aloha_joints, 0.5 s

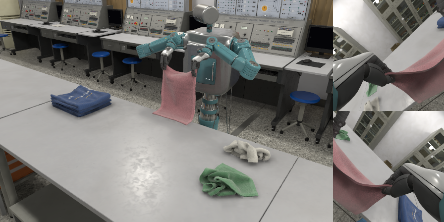R joints 84 33 -62 137 38 -109 75, 464 -100 1084, 29 2 -96, 95 7 29, 0, tips 15 38 125, 22 50 125, 6 50 125. L joints 81 37 -59 137 38 -107 72, 471 122 1084, 29 -2 -96, -95 6 -29, 0, tips 16 -39 125, 21 -49 125, 6 -47 124. Torso joints 286. Base. Camera 1874 938 1598, -73 -53 -42, -59 81 0
[1.416, 0.644, -1.027, 2.391, 0.666, -1.864, 1.262, 0.00, 0.016, -0.039, 0.125, 0.021, -0.049, 0.125, 0.006, -0.047, 0.124, 1.459, 0.574, -1.081, 2.383, 0.666, -1.900, 1.312, 0.00, 0.015, 0.038, 0.125, 0.022, 0.050, 0.125, 0.006, 0.050, 0.125, 0.286, 0.000, 0.000, 0.000]

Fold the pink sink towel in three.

[1.718, 0.643, -1.049, 2.243, 1.065, -1.871, 1.302, 0.00, 0.019, -0.074, 0.105, 0.018, -0.025, 0.112, 0.005, -0.038, 0.118, 1.755, 0.573, -1.087, 2.234, 1.075, -1.890, 1.352, 0.00, 0.020, 0.076, 0.106, 0.018, 0.024, 0.112, 0.005, 0.038, 0.118, 0.287, 0.000, 0.000, 0.000]
